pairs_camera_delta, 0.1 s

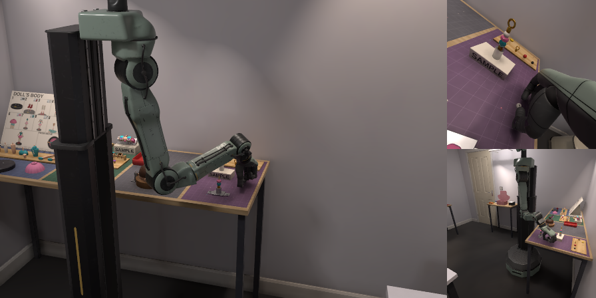R 87 157 1982, -2 94 34, 36 -31 88, 10, tips 23 36 128, 23 78 131, 8 52 89, -13 48 80. Base. Camera 1637, 2 -94 -35

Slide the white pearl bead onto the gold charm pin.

position x=-1 y=+10 z=+4 rotation rx=+0.1 ry=+0.0 rz=-0.1 grip=-7 thumb thumb_x=+0 thumb_y=+5 thumb_z=+0 index index_x=+1 index_y=-6 index_z=-1 middle middle_x=+0 middle_y=+0 middle_z=+0 ring ring_x=+0 ring_y=+0 ring_z=+0
